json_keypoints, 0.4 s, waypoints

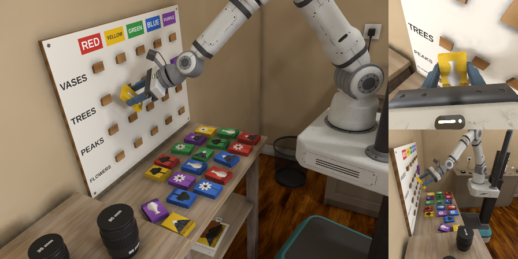R 593 495 1079, 76 49 -42, 63 -71 32, 55. Camera -200 1028 1436, 62 -63 -47, -74 -66 -9
{"arm": {"points": [501.7, 436.1, 1130.1, 569.7, 521.3, 1067.5, 617.1, 467.9, 1091.5]}}

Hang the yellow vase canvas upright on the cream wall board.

{"arm": {"points": [493.9, 428.1, 1167.3, 593.0, 502.6, 1147.1, 619.1, 434.3, 1159.3]}}
